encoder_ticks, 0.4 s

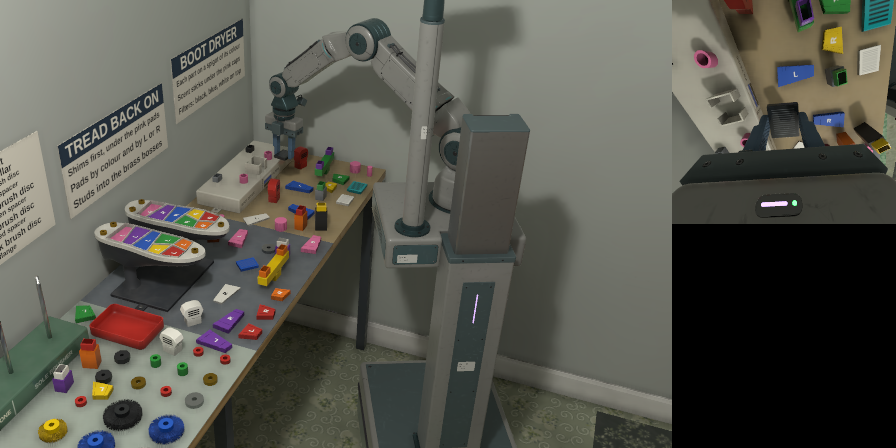R joints -48 52 1 79 0 50 84, 462 461 143, -1 1 -100, -58 -82 0, 41. Torso joints 587. Base. Camera -1646 488 1174, 85 -8 -52, -8 -100 3
1499,2635,2055,2943,2049,2614,3001,41,587,0,0,2048

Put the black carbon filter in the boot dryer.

1499,2635,2055,2944,2049,2613,3001,36,587,104,6,2130
